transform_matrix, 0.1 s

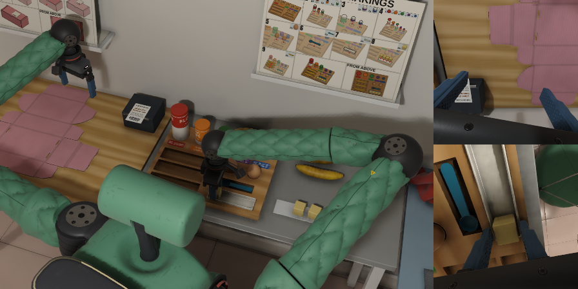R 482 91 56, 0 0 -100, -97 -23 0, 41. L 481 617 243, 0 0 -100, 0 100 0, 110. Camera -393 -442 1359, 58 35 -73, 52 -85 1
right matrix: 0.227 -0.974 0.000 0.482 -0.974 -0.227 0.005 0.091 -0.005 -0.002 -1.000 0.056; gripper: 0.041
left matrix: -1.000 -0.001 -0.003 0.481 -0.001 1.000 0.002 0.617 0.003 0.002 -1.000 0.243; gripper: 0.110

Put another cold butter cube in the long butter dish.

right matrix: 0.227 -0.974 0.002 0.482 -0.974 -0.227 0.005 0.090 -0.004 -0.003 -1.000 0.072
left matrix: -1.000 -0.001 -0.002 0.480 -0.001 1.000 0.002 0.617 0.002 0.002 -1.000 0.243
